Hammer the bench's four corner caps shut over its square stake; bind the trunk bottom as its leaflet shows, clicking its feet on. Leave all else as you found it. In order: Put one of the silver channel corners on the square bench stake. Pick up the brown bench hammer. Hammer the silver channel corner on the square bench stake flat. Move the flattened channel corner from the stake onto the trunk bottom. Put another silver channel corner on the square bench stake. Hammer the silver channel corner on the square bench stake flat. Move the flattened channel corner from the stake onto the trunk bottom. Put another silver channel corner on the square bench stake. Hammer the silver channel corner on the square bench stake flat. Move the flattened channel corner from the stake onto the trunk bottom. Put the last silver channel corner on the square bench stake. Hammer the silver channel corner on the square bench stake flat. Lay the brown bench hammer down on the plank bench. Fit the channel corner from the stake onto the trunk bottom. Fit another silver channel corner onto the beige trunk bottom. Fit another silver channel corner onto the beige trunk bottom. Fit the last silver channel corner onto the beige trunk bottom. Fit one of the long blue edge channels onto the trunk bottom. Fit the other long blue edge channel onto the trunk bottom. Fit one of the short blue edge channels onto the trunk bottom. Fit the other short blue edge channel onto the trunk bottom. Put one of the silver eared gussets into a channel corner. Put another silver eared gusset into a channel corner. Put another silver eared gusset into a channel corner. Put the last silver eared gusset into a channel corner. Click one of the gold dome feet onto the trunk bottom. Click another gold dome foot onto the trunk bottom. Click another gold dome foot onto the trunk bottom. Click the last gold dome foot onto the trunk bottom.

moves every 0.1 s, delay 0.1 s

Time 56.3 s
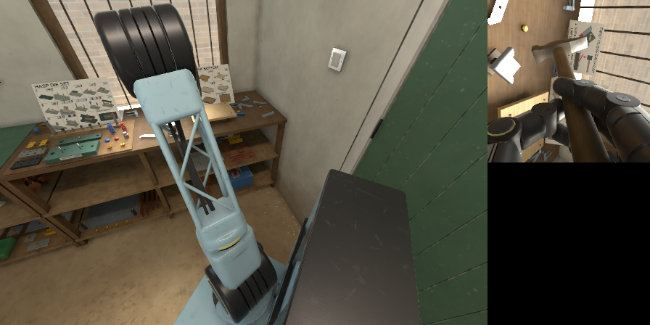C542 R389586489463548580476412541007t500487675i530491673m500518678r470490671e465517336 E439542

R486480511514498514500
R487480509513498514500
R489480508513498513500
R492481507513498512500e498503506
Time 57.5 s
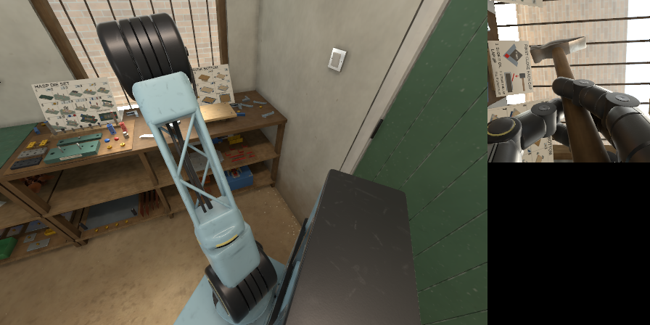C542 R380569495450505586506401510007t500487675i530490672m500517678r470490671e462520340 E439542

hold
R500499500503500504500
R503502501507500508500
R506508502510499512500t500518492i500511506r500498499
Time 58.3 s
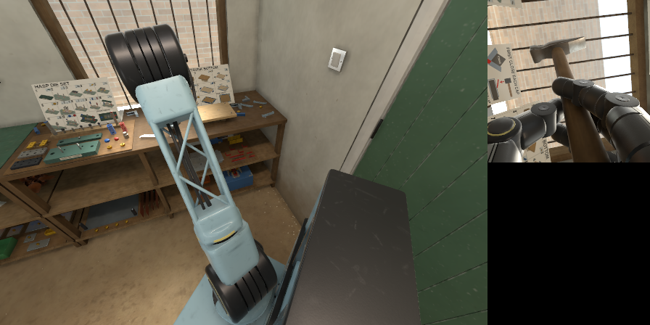C542 R385578494450484585523403496007t500486675i530490672m500517678r470489671e459524346 E439542

R532562482509503510500
R535568478508504508500
R535568474506505505500
R532561473504505504500
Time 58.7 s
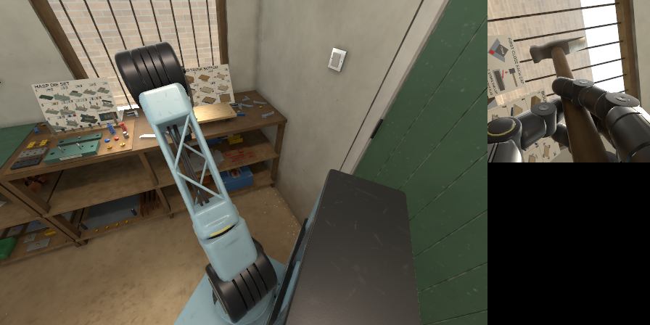C542 R401607485457472586532406486007t500486675i530490672m500517678r470489671e452535358 E439542

R527550475503504503500
R522540479502503503500i500512507m500474487
R516529483
R511520487501502503500
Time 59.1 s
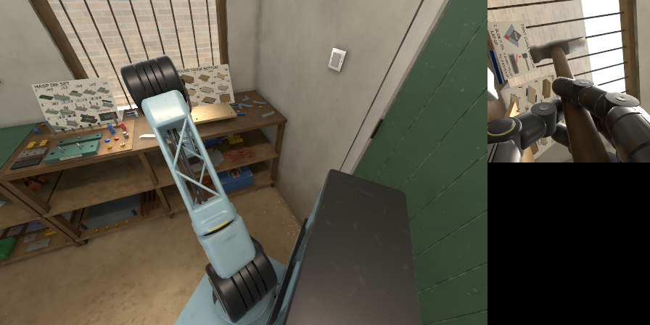C542 R411624476461471587532407484007t500486675i530490673m500517678r470489671e449541364 E439542

R505510494
hold
R500499500
hold
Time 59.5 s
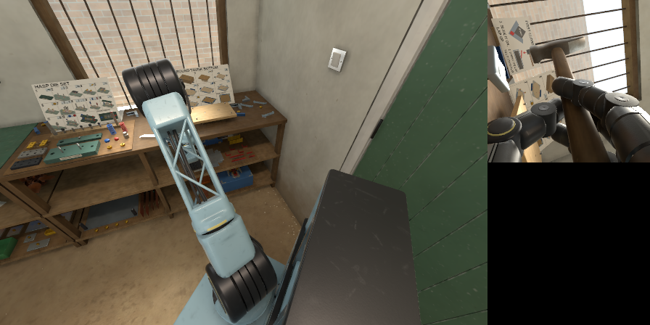C542 R412627475462472588533407484007t500486675i530490673m500517678r470489671e448542365 E439542

R501497499503500502500
R503488498506500504500t500519491i500513507m500475487
R506476494510500506500
R510462490515501508500
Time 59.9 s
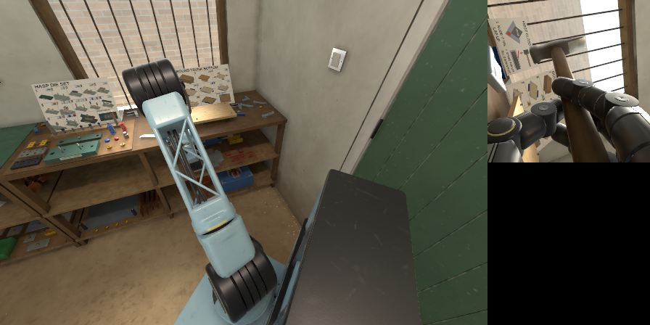C542 R414623473463467587535408480007t500486675i530490673m500517678r470489671e449542365 E439542

R513451488519501509500
R516441486522501511500
R518436485524501512500
R517440485523501511500
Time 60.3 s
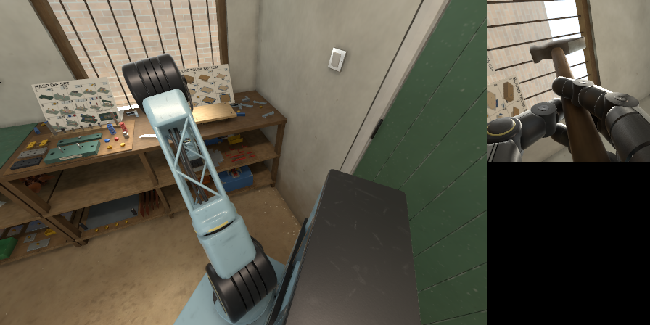C542 R420601467469442576544421458007t500486675i530490673m500517678r470489671e452538362 E439542

R514449488520501509500i500514507m500474486
R511462491515501508500
R507476495511501506500
R500501500505500502500m500475487
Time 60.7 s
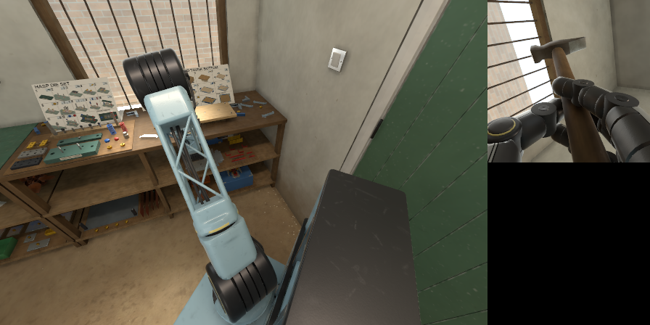C542 R425584463475427563550434443007t500487675i530490673m500517678r470489671e454536361 E439542

R492530508498499498500
R484580524483498492500
R479619537470499487500
R484618531470500487500m500473486
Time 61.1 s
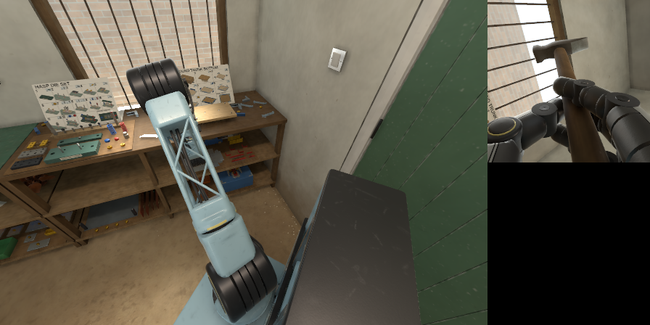C542 R419614472466445577542418460007t500487675i530491673m500517678r470489671e448547370 E439542

R492590515477500490500i500514507m500474487
R498568505482500492500t500523487i500499499m500484494r500502501
R498566505483500493500
R497560507485500494500e489516507
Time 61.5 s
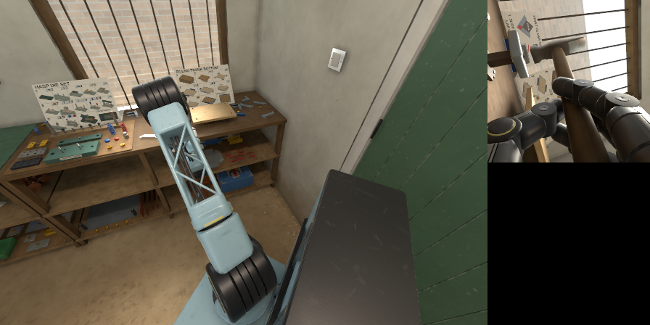C542 R417648478461475589528405486005t500490674i530490672m500518679r470490671e444557376 E439542

R492499514500500501500t500519490m500480493r500500501e492502497
R486421524519500510500t500516491i500501501m500478491e500484487
R488408516520500510500
R494448496509500505500t500519490i500509505m500484493r500497498
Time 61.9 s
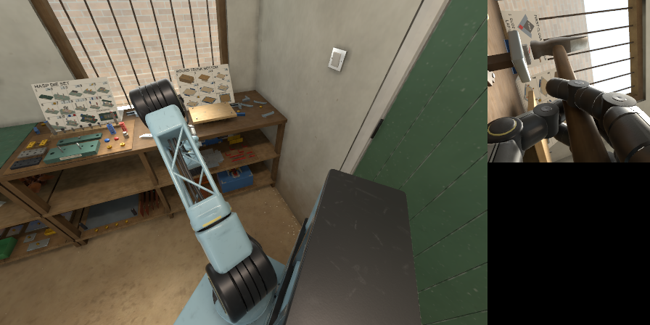C542 R413635484462465586533408477001t500490673i530484669m500514678r470491673e442557375 E439542

R496488480499500500500
R495494477496500498500
R496492479496500499500
R497494484497500500500
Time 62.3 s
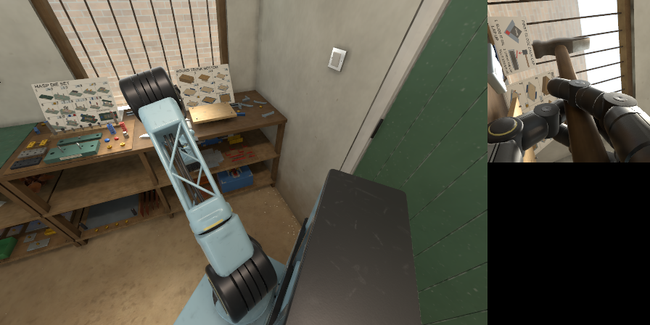C542 R411628476461470587531407481001t500491673i530485669m500515678r470490671e444545365 E439542

R498497491499500501500
Ri500508505m500482492
hold
hold
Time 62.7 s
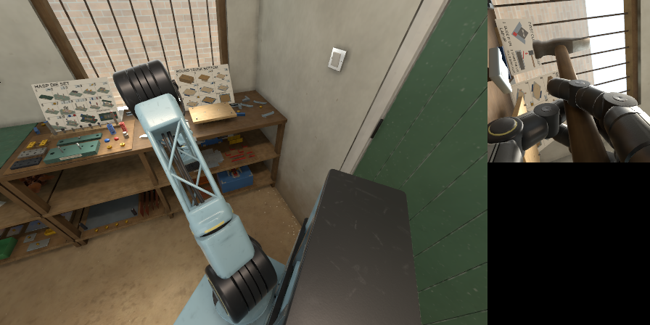C542 R410628473461473588529406484001t500491673i530485669m500515678r470490671e445542363 E439542

Rt500518491i500509506
hold
R501495499503500503500
R504487497506500504500
R507477495509500505500
R511467493512500507500
